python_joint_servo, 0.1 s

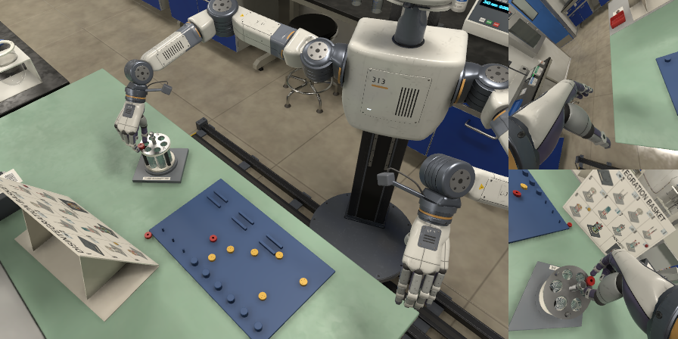R joints 61 109 -76 81 123 -47 -38, 367 -702 124, 0 0 -100, 100 -1 0, 15, tips 15 26 124, 15 68 126, 7 43 74, -10 40 66, -21 39 60. L joints 80 30 -60 100 51 -98 56, 608 112 230, 0 0 -100, -100 0 0, 96, tips 15 12 123, 21 -106 124, 4 -106 125, -13 -107 122, -28 -104 102. Torso joints 630. Base. Camera 1084 14 1008, -61 -28 -74, -37 93 -6
right.servo_j([1.069, 1.899, -1.321, 1.416, 2.148, -0.817, -0.660])
right.gripper.move(0.015)
right.move_thumb(0.015, 0.026, 0.124)
right.move_index(0.015, 0.068, 0.126)
right.move_middle(0.007, 0.043, 0.074)
right.move_ring(-0.010, 0.040, 0.066)
right.move_little(-0.021, 0.039, 0.060)
left.servo_j([1.392, 0.531, -1.043, 1.746, 0.896, -1.703, 0.978])
left.gripper.move(0.096)
left.move_thumb(0.015, 0.012, 0.123)
left.move_index(0.021, -0.106, 0.124)
left.move_middle(0.004, -0.106, 0.125)
left.move_ring(-0.013, -0.107, 0.122)
left.move_little(-0.028, -0.104, 0.102)
torso.move(0.630)
base.move(0.000, 0.000, 0.000)

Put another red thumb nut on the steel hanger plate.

right.servo_j([1.066, 1.906, -1.290, 1.418, 2.136, -0.843, -0.644])
right.move_thumb(0.016, 0.026, 0.124)
